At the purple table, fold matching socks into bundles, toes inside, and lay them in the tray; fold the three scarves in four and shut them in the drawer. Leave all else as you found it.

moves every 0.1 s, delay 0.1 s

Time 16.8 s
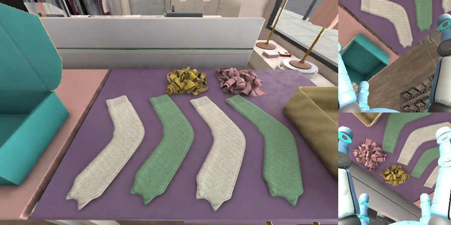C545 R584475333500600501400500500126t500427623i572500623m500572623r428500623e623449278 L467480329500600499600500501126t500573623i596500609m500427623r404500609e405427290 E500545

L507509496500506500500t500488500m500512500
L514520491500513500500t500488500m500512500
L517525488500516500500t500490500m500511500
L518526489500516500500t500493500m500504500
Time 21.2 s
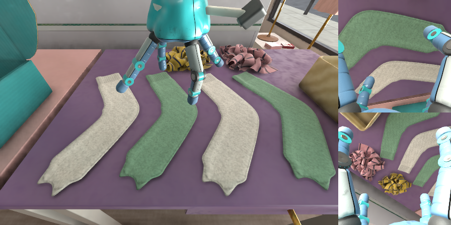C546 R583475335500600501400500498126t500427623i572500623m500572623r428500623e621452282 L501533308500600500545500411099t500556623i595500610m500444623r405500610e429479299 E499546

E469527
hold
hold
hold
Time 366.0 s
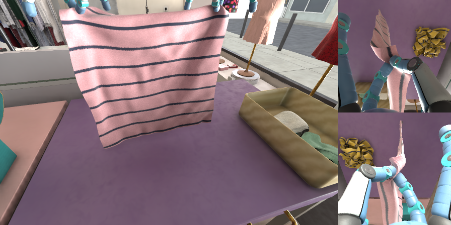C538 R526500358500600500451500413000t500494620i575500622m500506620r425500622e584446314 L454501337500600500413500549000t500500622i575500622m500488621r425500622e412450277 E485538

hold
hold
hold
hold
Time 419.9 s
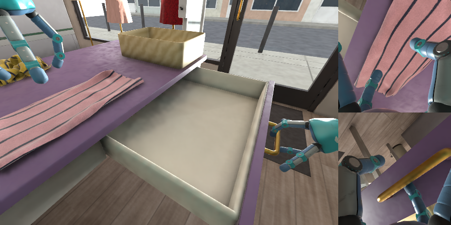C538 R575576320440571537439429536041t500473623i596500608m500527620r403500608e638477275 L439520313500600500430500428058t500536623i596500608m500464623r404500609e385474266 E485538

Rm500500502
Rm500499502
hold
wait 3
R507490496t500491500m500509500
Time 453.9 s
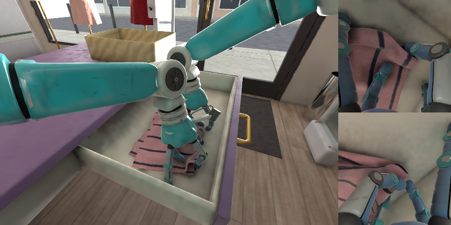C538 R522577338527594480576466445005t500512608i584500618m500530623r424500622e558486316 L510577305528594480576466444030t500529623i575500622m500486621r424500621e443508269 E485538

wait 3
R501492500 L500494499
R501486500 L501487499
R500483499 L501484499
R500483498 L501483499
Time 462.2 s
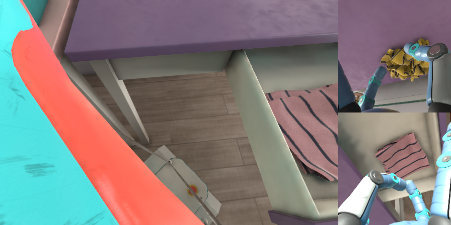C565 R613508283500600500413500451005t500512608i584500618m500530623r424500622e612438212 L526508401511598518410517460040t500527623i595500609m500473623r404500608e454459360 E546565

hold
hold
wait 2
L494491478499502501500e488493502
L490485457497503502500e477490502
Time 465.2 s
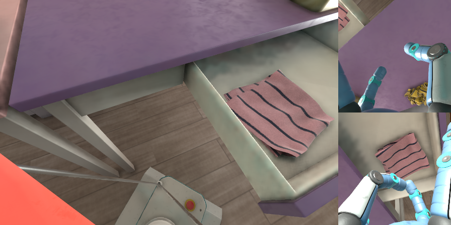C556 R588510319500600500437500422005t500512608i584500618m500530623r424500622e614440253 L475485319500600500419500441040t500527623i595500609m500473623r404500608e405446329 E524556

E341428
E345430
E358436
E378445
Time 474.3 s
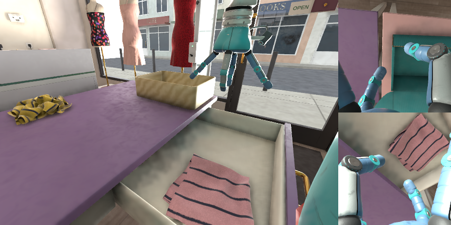C525 R534519345500600500446500416043t500472623i591500613m500529623r405500609e602446328 L409489223500600500526500404040t500527623i595500609m500473623r404500608e379452159 E455525

R486496503500516500500i503500497 L509489490
R485497503501517500500i503500497 L509489491500501500500
R483497504501517500500i506500495 L508489492
R483497504500516500500 L508489491
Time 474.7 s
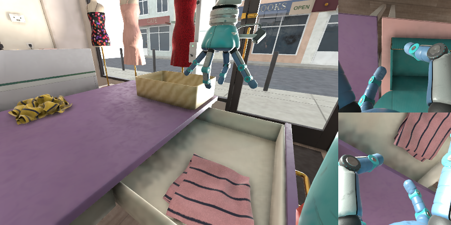C525 R527518347500600500426500433045t500471623i591500613m500529623r404500609e595445333 L413485219500600500525500403040t500527623i595500609m500473623r404500608e380450157 E455525

R484497504500516500500 L508489490
R486497504500515500500i502500498 L508490491
R491498502500509500500 L505494494
R497499500500503500500 L502497498
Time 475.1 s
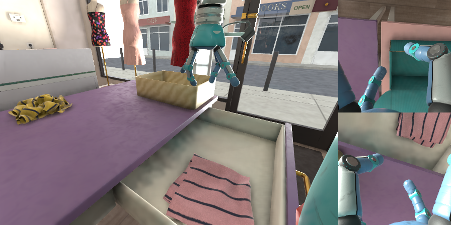C525 R520518349500600500412500453045t500471623i597500608m500529623r404500609e589445337 L416481216500600500525500403040t500527623i595500609m500473623r404500608e381447155 E455525

hold
Ri502500498
R501499501 B500501501
B502501510
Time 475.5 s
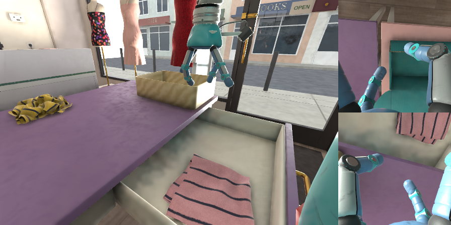C525 R519518349500600500411500455045t500471623i595500610m500529623r404500609e588445338 L417480215500600500525500403040t500527623i595500609m500473623r404500608e382447155 E455525

L501499500 B506501527
R499499499 L500499499 B510502541
B512502550
R499499500 B512503550
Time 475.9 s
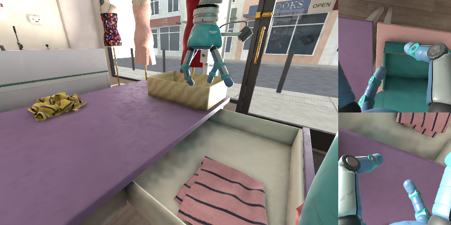C525 R519518350500600500411500455045t500471623i595500610m500529623r404500609e588445338 L417480215500600500525500403040t500527623i595500609m500473623r404500608e381447155 E455525

B511505543
B508507529
B504508513
R503498499 L501499500 B507509503
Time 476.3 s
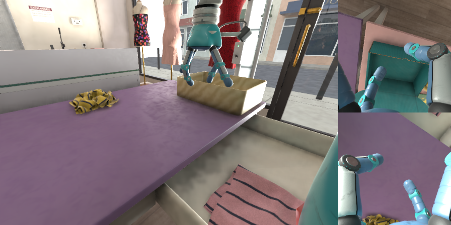C525 R519518349500600500411500455045t500471623i595500610m500529623r404500609e588445338 L417480215500600500525500403040t500527623i595500609m500473623r404500608e382446155 E455525

B520509501
B532509494
B536507483
R499501503 B530506480
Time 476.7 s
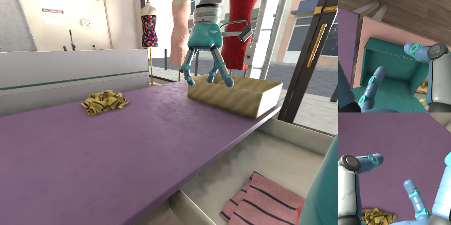C525 R519517349500600500411500455045t500471623i595500610m500529623r404500609e588445338 L417480215500600500525500403040t500527623i595500609m500473623r404500608e381447155 E455525

L505497497 B517506478
R505496495
hold
R499499500
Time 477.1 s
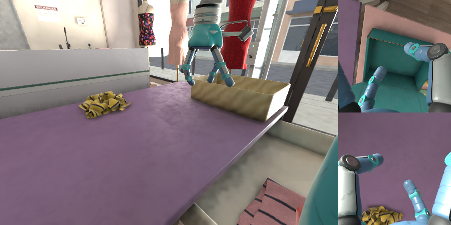C525 R519517349500600500411500455045t500471623i595500610m500529623r404500609e588445337 L417480215500600500525500403040t500527623i595500609m500473623r404500608e382447155 E455525

hold
hold
hold
hold
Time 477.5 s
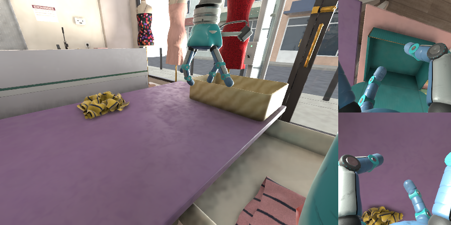C525 R519518349500600500411500455045t500471623i595500610m500529623r404500609e588445337 L417480215500600500525500403040t500527623i595500609m500473623r404500608e382447155 E455525

hold
R488503511501505502500 B500500500
R476507522502510503500
R471509526502512503500
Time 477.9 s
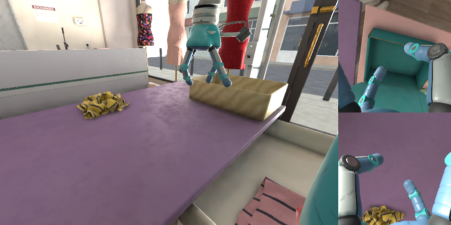C525 R517518351499600501409499458045t500471623i595500610m500529623r404500609e586445339 L417480215500600500525500403040t500527623i595500609m500473623r404500608e381447155 E455525

R471509526502513504500
R472509525503513504500
R472509525503512504500
R471508526503512504500e471506509
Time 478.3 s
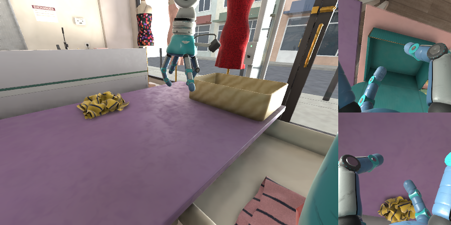C525 R504523363494600504403495476045t500471623i595500610m500529623r404500609e574448344 L417480215500600500525500403040t500527623i595500609m500473623r404500608e382447155 E455525

R471508526503512504500e472504507
R472508525503512504500
R472509525503512504500
R472509525503512504500
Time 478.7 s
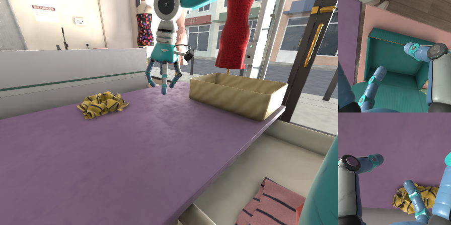C525 R491527375490599510401490494045t500471623i595500610m500529623r404500609e562451348 L417480215500600500525500403040t500527623i595500609m500473623r404500608e382447155 E455525

R471509526503512504500
R471508525503512504500
R472508525503513504500
R472508525503512504500
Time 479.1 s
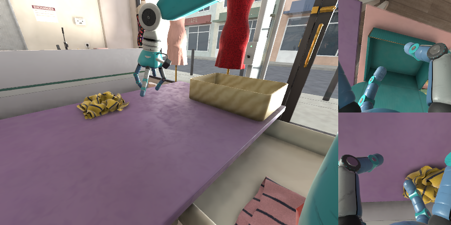C525 R478532386487598515402485512045t500471623i595500610m500529623r404500609e548457349 L417480215500600500525500403040t500527623i595500609m500473623r404500608e382447155 E455525

R473508523502511504500e465515496
R484504514501507502500
hold
R501498500
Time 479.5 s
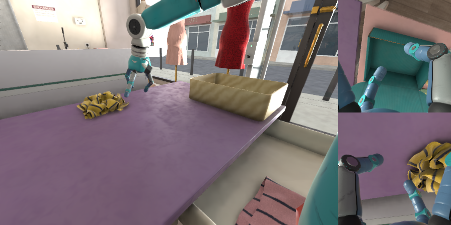C525 R467535396485597520406480526045t500471623i595500610m500529623r404500609e535463348 L417480215500600500525500403040t500527623i595500609m500473623r404500608e382447155 E455525

hold
R500499499501501501500t500504500i502500498m500496500
R497502499501507503500t500505500m500495500
R493506499500514504500t500505500m500495500
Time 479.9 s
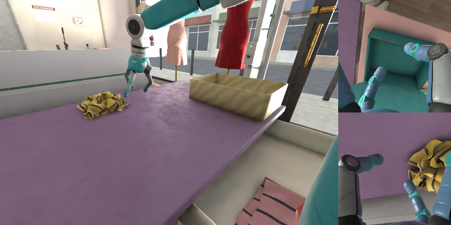C525 R467536396485597521406479527044t500471623i595500610m500528623r404500609e535463348 L417480215500600500525500403040t500527623i595500609m500473623r404500608e382447155 E455525

R492508499499517505500
R491508498499517506500t500506498i501500499m500492497r501500501
R492508498500517506500t500502500i502500498m500498500r500500499
R492508499500517505500t500505498i501500499m500493497r501500500
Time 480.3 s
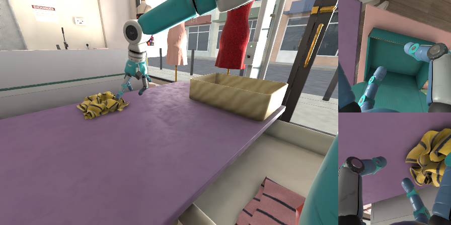C525 R464539396482596524417473548032t500477623i594500610m500523623r404500609e532466347 L417480215500600500525500403040t500527623i595500609m500473623r404500608e382447155 E455525

R492508498500517505500t500498501i502500498m500502501r499500499
R492508499500517505500t500503499m500495498r499500499e491503497
R491508498500516506500t500498501m500503501r497500497e490502497
R491507499500516506500t500502499i502500498m500497499r498500498
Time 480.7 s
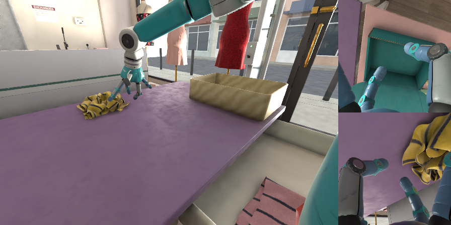C525 R460543395482594528435467568027t500479622i593500611m500520622r406500611e529468346 L417480215500600500525500403040t500527623i595500609m500473623r404500608e382447155 E455525

R493507499500513504500t500498501i503500497m500503502r497500497
R495508500500510503500r498500498
R497507501
R499507501
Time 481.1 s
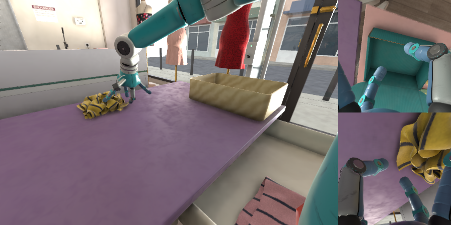C525 R456547395481593532452463579028t500479623i593500611m500520623r407500611e525470345 L417480215500600500525500403040t500527623i595500609m500473623r404500608e382446155 E455525

R500506501r498500498
R499507501
R499507502r498500498
R499506503r498500498
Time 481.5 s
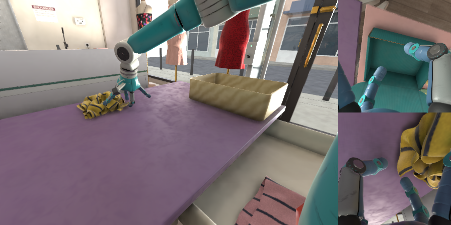C525 R455551396481593532453463580029t500478623i593500611m500521623r408500613e523473344 L417480215500600500525500403040t500527623i595500609m500473623r404500608e382446155 E455525

R498502504
R498500504
R497499505
R496499506r496500497
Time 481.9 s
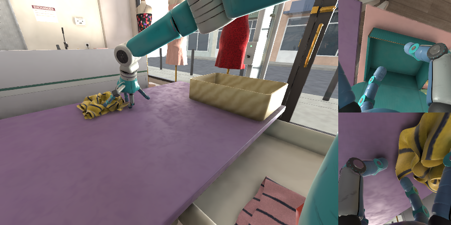C525 R455553398481593532453463580029t500479623i593500611m500521623r410500614e521476343 L417480215500600500525500403040t500527623i595500609m500473623r404500608e382446155 E455525

R497499506
R497499504
R499499503t500499501r497500497
Rr497500497
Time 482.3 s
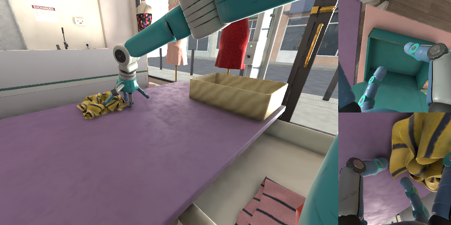C525 R453553400481593532453463580029t500479623i593500611m500521623r407500611e517479341 L417480215500600500525500403040t500527623i595500609m500473623r404500608e382446155 E455525

Rr497500497
hold
R500499500t500504500m500496500
Rt500505500m500495500
R499500499t500505500m500495500r497500497
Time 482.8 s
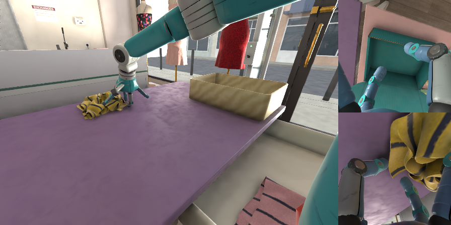C525 R453553401481593532453463580026t500481623i593500611m500520623r407500611e516479341 L417480215500600500525500403040t500527623i595500609m500473623r404500608e382446155 E455525

R498499499t500505500m500495500
R498499499t500505500m500495500
Rt500505500m500494500
Rt500505500m500494500
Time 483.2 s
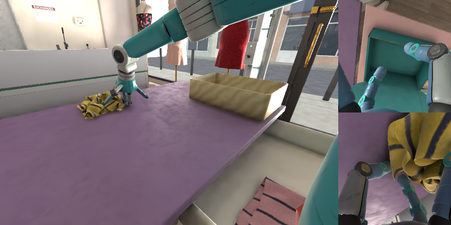C525 R452553401481593532453463580014t500487623i593500611m500514624r407500612e515480340 L417480215500600500525500403040t500527623i595500609m500473623r404500608e382446155 E455525

Rt500505500m500494500
Rt500505500m500494500
Rt500505500m500494500
Rt500505500m500493501
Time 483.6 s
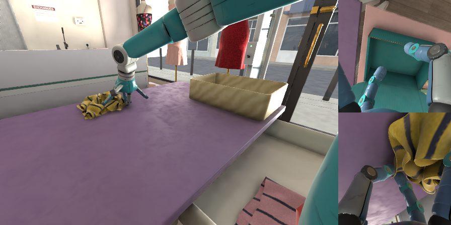C525 R452553401481593532453463580002t500493623i593500611m500508624r407500612e515480340 L417480215500600500525500403040t500527623i595500609m500473623r404500608e382446155 E455525

Rt500506500m500492501
Rt500507499m500491499
Rt500507496m500487495
Rt500517488i501500499m500471483r499500499
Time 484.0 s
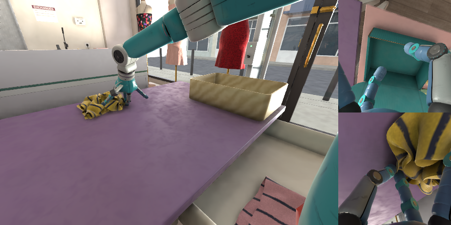C525 R452553401481593532453463580000t500494626i593500611m500507628r407500612e515480340 L417480215500600500525500403040t500527623i595500609m500473623r404500608e382446155 E455525

Rt500526481i498500501m500458470r501500501
Rt500529478i496500503m500456464r504500503
Ri495500504m500456464r505500503
R500498500500500500500i497500502r505500503
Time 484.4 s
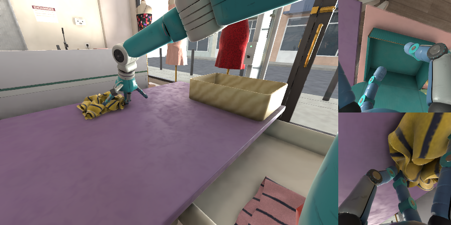C525 R452553401481593532453463580000t500497624i588500615m500505627r410500614e515480340 L417480215500600500525500403040t500527623i595500609m500473623r404500608e382446155 E455525

Ri498500501r506500504
Rr506500503
Rt500525480i497500502r506500503
Ri495500503r506500503
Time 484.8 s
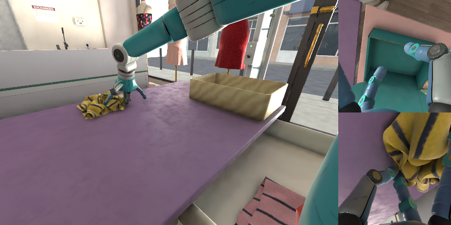C525 R452552401481592533453462579000t500497624i585500617m500505627r418500618e515480340 L417480215500600500525500403040t500527623i595500609m500473623r404500608e382447155 E455525

Rr505500503
R503493499i497500501r505500502
R506487498i498500501
R508485497i498500501r502500501
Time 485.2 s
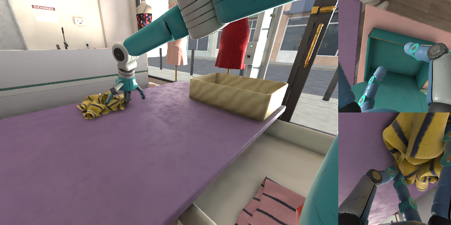C525 R453551401481592533453462579000t500497623i580500620m500505627r424500621e516479341 L417480215500600500525500403040t500527623i595500609m500473623r404500608e382446155 E455525

R508485497i497500502
R507485497i497500501
R507484497
R507484497
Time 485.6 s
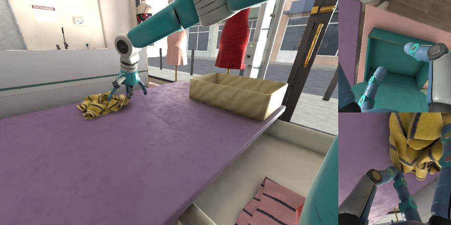C525 R455545400481592533453462579000t500497623i577500621m500505627r425500622e522473344 L417480215500600500525500403040t500527623i595500609m500473623r404500608e382446155 E455525

R508486497i498500500
R505490498
R502495499
hold
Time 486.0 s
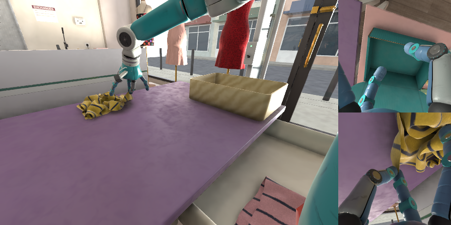C525 R458540399481592533453462580000t500497623i575500622m500505627r425500622e527468346 L417480215500600500525500403040t500527623i595500609m500473623r404500608e382446155 E455525

hold
R499485493498500500500
R498473487497499499500
R497467486498498499500e504478500 Le500500500
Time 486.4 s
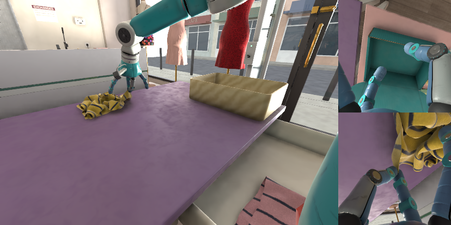C525 R457536397481593531453463580000t500497623i575500621m500505627r425500622e528466346 L417480215500600500525500403040t500527623i595500609m500473623r404500608e382446155 E455525

R497468486498498499500e505480499
R497469486497498500500e504481499
R497469486497498500500
R498468484498498499500
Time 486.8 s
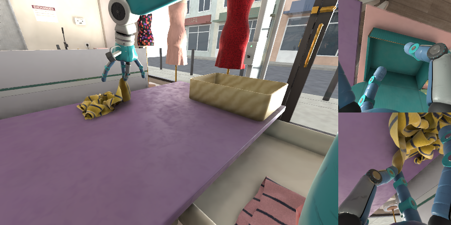C525 R456523391481594527450467580000t500497623i575500621m500505627r425500622e530458346 L417480215500600500525500403040t500527623i595500609m500473623r404500608e382447155 E455525

R498468481498497499500
R498468477497496499500
R498468472497496498500
R498467469498496498500
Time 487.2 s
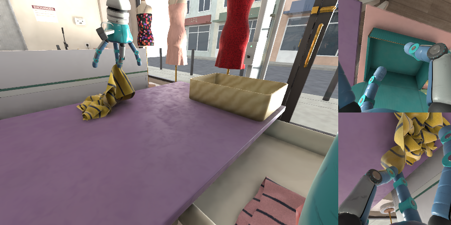C525 R454510382481596523446471579000t500497623i575500621m500505627r425500622e532450345 L417480215500600500525500403040t500527623i595500609m500473623r404500608e382447155 E455525

R498467468499496498500
R499468468498496498500e502480494
R499468469498496498500e501480493
R499467469498496498500e500482493
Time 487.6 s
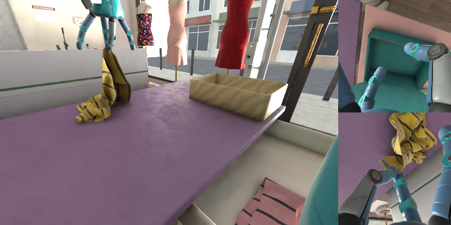C525 R453496368482597519440474576000t500497623i575500621m500505627r425500622e534441343 L417480215500600500525500403040t500527623i595500609m500473623r404500608e382447155 E455525

R498467469498495498500e499485493
R498468469498495498500e498484492
R498468468498496498500
R499468467498497499500
